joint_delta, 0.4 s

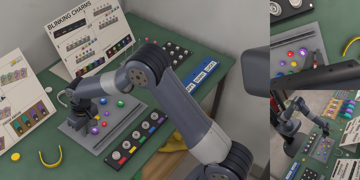R joints -7 52 74 1 55 7, 578 69 849, -1 1 -100, 0 100 1, 10. Torso joints 490. Base. Camera -52 570 1874, 43 -55 -71, -79 -62 0

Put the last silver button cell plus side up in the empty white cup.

R492406685501410507496 B500500500
